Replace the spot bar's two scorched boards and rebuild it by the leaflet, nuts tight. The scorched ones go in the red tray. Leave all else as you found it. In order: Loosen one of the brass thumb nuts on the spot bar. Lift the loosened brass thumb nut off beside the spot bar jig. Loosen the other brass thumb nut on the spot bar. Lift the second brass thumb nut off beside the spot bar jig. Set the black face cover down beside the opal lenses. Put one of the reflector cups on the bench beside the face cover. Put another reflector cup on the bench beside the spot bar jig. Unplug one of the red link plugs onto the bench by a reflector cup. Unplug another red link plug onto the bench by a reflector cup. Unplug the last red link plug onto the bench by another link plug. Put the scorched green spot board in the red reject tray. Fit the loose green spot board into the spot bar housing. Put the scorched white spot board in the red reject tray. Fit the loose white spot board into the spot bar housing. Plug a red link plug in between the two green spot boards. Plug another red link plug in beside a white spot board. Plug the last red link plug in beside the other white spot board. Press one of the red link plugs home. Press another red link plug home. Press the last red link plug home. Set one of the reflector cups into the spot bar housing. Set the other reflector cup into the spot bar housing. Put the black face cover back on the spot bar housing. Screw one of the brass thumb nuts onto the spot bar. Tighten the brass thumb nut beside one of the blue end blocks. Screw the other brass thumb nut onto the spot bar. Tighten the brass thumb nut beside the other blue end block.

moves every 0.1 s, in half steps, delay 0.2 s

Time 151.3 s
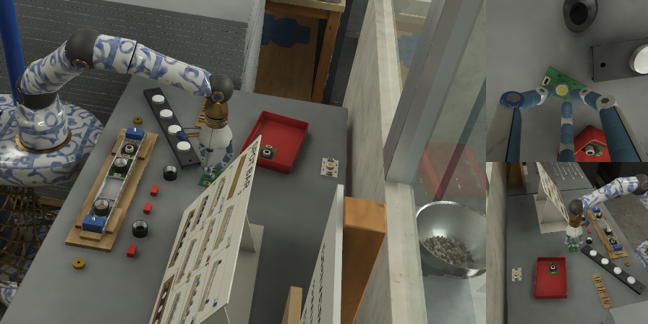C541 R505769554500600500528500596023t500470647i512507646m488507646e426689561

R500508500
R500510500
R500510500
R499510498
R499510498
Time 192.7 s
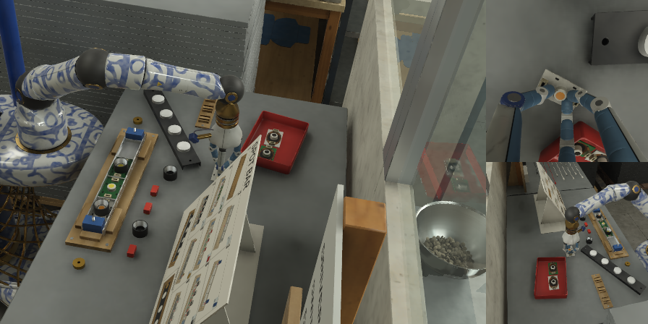C541 R513773561500600500516500599015t500470647i508504647m494504648e432699555

Rt500509497i490493494m509494494
hold
hold
R500496500
R500492500
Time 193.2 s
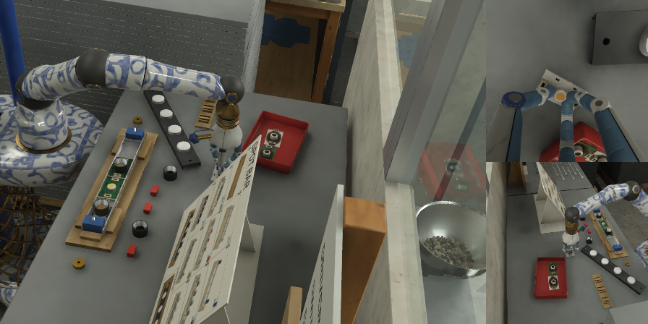C541 R513774561500600500516500599013t500472646i506504646m493504646e432699555

R498480501
R498468501
R493458501
R484454503
R464458507
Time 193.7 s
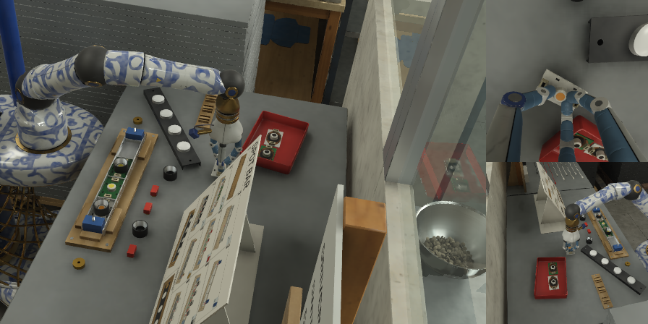C541 R512768561500600500516500599013t500472646i506504646m493504646e432697556

R443464510
R421472513i492492495
R405478516e413442506
R397484518e407442514
R397486518501498502500e409446529
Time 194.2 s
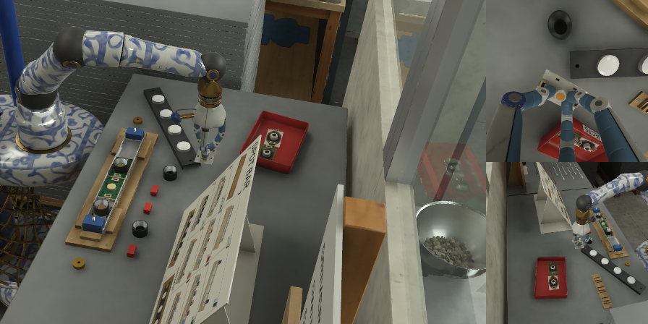C541 R498759563501600500516500599013t500472646i506504647m493504646e420686558

R395488519e406446544
R398490516e411452559
R410492514e424458565
R421492513500498503500e440466578
R428496512e445476565
